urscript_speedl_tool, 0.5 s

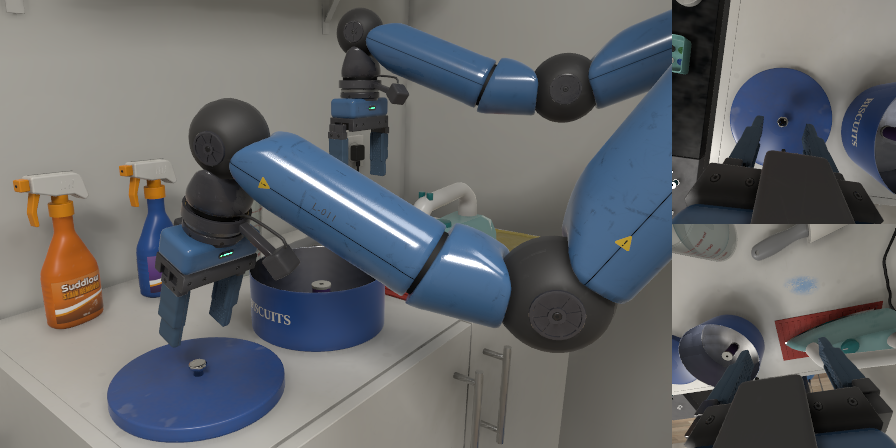R 39 164 927, 0 100 0, 65 0 76, 94. L -159 270 574, -26 94 22, 65 0 76, 56. Camera 1217, 0 26 96, 100 1 0

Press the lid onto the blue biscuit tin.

speedl(in_tool([0.000, 0.000, 0.000, 0.00, 0.00, 0.00]), a=5) # right
rq_move(0) # right
speedl(in_tool([-0.014, 0.002, 0.090, 0.00, 0.00, 0.00]), a=5) # left
rq_move(162) # left
